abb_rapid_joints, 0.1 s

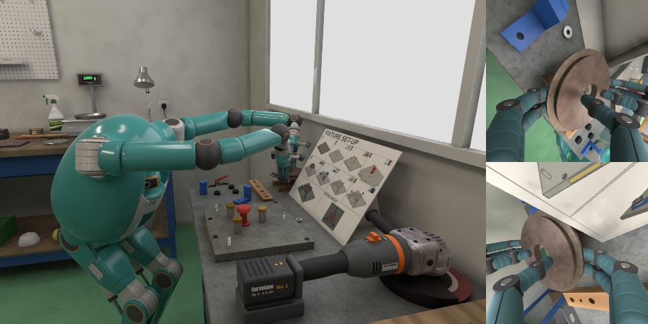R joints 121 10 -63 42 -83 67 -34, 599 244 76, 4 57 -82, -3 -82 -57, 40, tips 0 -30 145, 12 28 146, -12 27 146. L joints 107 81 -77 59 -44 86 -88, 603 357 75, 1 -60 -80, 2 -80 60, 40, tips 0 30 146, 12 -27 146, -12 -27 146. Torso joints 340. Base. Camera 747 -957 455, -26 93 -26, 96 26 -1
T_ROB_R: MoveAbsJ [121.2,10.5,-62.5,42.0,-83.1,66.8,-33.7], vmax, fine, tool0;
T_ROB_R: g_MoveTo 40.3;
T_ROB_R: Set_thumb [0.0,-29.9,145.5];
T_ROB_R: Set_index [11.5,27.7,146.4];
T_ROB_R: Set_middle [-11.5,27.2,146.3];
T_ROB_L: MoveAbsJ [106.8,80.9,-77.5,59.4,-43.9,85.7,-87.9], vmax, fine, tool0;
T_ROB_L: g_MoveTo 39.6;
T_ROB_L: Set_thumb [0.0,29.7,145.8];
T_ROB_L: Set_index [11.5,-27.0,146.1];
T_ROB_L: Set_middle [-11.5,-26.9,146.0];
Set_torso [339.8];
Set_base [0.0,0.0,0.0];

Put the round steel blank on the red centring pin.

T_ROB_R: MoveAbsJ [121.3,11.8,-62.7,45.0,-83.3,66.9,-31.8], vmax, fine, tool0;
T_ROB_R: g_MoveTo 25.7;
T_ROB_R: Set_thumb [0.0,-30.2,145.5];
T_ROB_R: Set_index [11.5,19.0,144.4];
T_ROB_R: Set_middle [-11.5,19.1,144.6];
T_ROB_L: MoveAbsJ [107.4,82.0,-77.3,61.9,-44.1,85.2,-86.5], vmax, fine, tool0;
T_ROB_L: g_MoveTo 25.1;
T_ROB_L: Set_thumb [0.0,30.6,145.8];
T_ROB_L: Set_index [11.5,-21.1,145.1];
T_ROB_L: Set_middle [-11.5,-18.9,145.0];
Set_base [0.1,-0.1,0.0];
